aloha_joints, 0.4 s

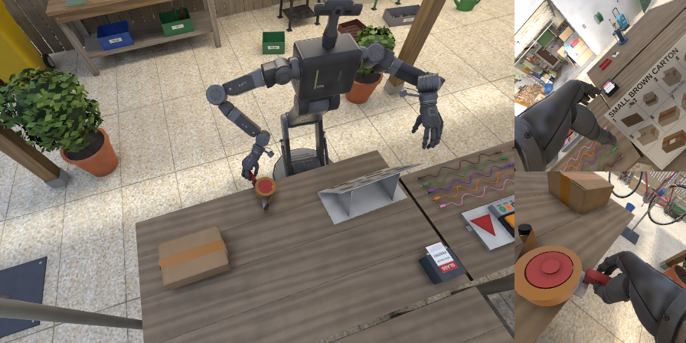R joints 7 82 -50 125 15 -75 139, 308 -443 60, 22 8 -97, 33 -94 0, 16, tips 16 40 122, 24 71 125, 3 71 124, -9 31 71, -24 30 75. L joints 51 57 -26 124 54 -86 37, 469 268 365, 24 -3 -97, -96 14 -24, 94, tips 15 7 124, 21 -101 126, 4 -101 126, -13 -102 122, -27 -99 105. Torso joints 379. Base. Camera 1059 -505 1281, -53 6 -84, 19 98 -5
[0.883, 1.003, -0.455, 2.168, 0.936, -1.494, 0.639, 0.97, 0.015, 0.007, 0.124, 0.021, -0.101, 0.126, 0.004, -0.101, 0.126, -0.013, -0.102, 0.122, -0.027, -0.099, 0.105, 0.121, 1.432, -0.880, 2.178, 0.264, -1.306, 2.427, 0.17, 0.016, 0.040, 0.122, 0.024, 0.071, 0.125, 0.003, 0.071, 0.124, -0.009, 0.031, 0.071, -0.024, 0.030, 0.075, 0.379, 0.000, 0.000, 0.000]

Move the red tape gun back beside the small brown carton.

[0.883, 1.003, -0.455, 2.168, 0.936, -1.494, 0.639, 0.98, 0.015, 0.007, 0.124, 0.021, -0.101, 0.126, 0.003, -0.102, 0.125, -0.013, -0.102, 0.122, -0.028, -0.101, 0.105, 0.249, 1.521, -0.742, 2.255, 0.517, -1.386, 2.286, 0.02, 0.021, 0.065, 0.109, 0.022, 0.057, 0.122, 0.004, 0.059, 0.120, -0.008, 0.032, 0.070, -0.019, 0.032, 0.077, 0.379, 0.000, 0.000, 0.000]
